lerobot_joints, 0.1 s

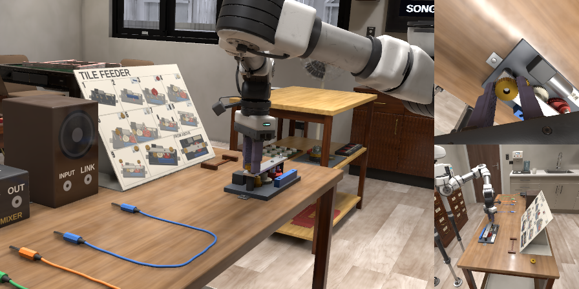R joints -41 107 99 125 81 73 -127, 608 -133 71, 0 1 -100, 72 -70 -1, 29. Torso joints 615. Base. Camera 275 961 373, 35 -91 -22, -93 -37 5
{"j1.pos": -41.3, "j2.pos": 106.8, "j3.pos": 99.2, "j4.pos": 125.5, "j5.pos": 81.0, "j6.pos": 73.4, "j7.pos": -127.1, "grip.pos": 26, "t1.pos": 615.2, "forward.pos": 0.0, "left.pos": 0.0, "turn_left.pos": 0.0}

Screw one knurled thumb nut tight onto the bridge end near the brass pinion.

{"j1.pos": -41.6, "j2.pos": 105.2, "j3.pos": 98.2, "j4.pos": 125.6, "j5.pos": 82.2, "j6.pos": 75.0, "j7.pos": -97.5, "grip.pos": 0, "t1.pos": 615.2, "forward.pos": 0.0, "left.pos": 0.0, "turn_left.pos": 0.0}
